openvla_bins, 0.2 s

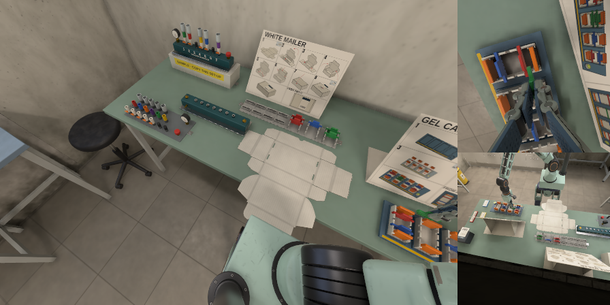R 659 194 565, -2 51 86, 52 -73 45, 5. Base. Camera 703, 0 -51 -86

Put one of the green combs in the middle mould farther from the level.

147 151 126 128 128 128 0 128 128 128
